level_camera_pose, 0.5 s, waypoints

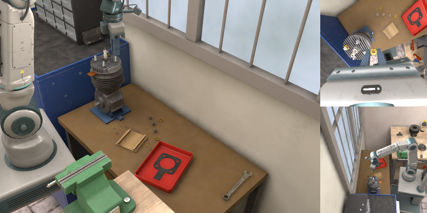R -154 603 1107, 0 100 0, 38 1 -92, 20. Base. Camera 943, 1 61 79, 100 -2 0
R462651527500600500538501408020 B500500500

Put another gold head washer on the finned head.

R448660533500600500571500429017
